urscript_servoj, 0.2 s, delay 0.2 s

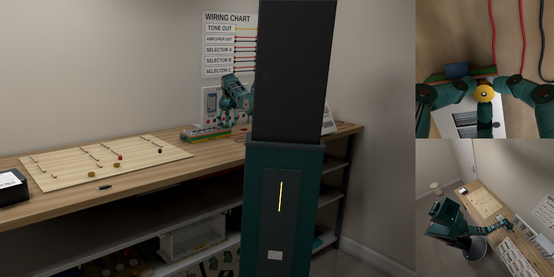R joints -31 27 84 -16 -74 -157, 531 235 60, 0 0 -100, -99 -12 0, 22, tips 0 -19 153, 17 10 152, -17 10 153. Torso joints 743. Base. Camera -1162 88 503, 95 14 -29, 15 -99 2
servoj([-0.5408, 0.4755, 1.4594, -0.2811, -1.2955, -2.7345])
rq_move(217)
set_thumb([0.000, -0.019, 0.153])
set_index([0.017, 0.010, 0.152])
set_middle([-0.017, 0.010, 0.153])
set_torso([0.743])
set_base([0.000, 0.000, 0.0000])

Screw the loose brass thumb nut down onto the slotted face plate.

servoj([-0.6157, 0.6122, 1.2118, -0.6695, -1.6067, -1.9339])
rq_move(251)
set_thumb([0.000, 0.004, 0.140])
set_index([-0.010, -0.006, 0.134])
set_middle([0.011, -0.006, 0.134])
